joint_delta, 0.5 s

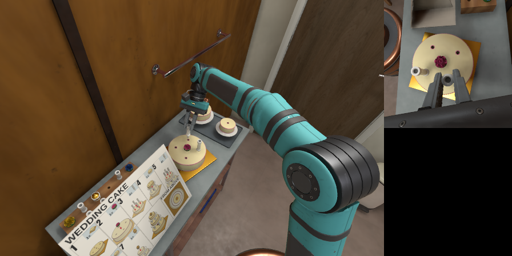R joints 34 19 87 21 95 44, 685 -327 152, -8 50 -86, 98 17 0, 18. Camera 372 173 763, 35 -59 -72, -83 -56 6

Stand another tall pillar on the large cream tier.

R498504506492492500495
